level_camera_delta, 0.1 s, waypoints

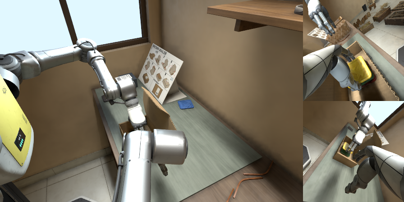R -7 517 387, 7 99 9, -26 -6 96, 96, tips 10 -5 133, 25 107 135, 7 107 135, -11 44 72. L -100 616 595, 5 100 0, -42 2 91, 84, tips 10 1 134, 26 -99 136, 7 -99 135, -11 -47 60. Base. Camera 690, -3 58 82, 100 6 0

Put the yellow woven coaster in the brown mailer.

R501499500500500500501t500498500i501500500m500500500r500500499 L500533500498500505486t500487501i499507501m500505500r500500500 B500500500
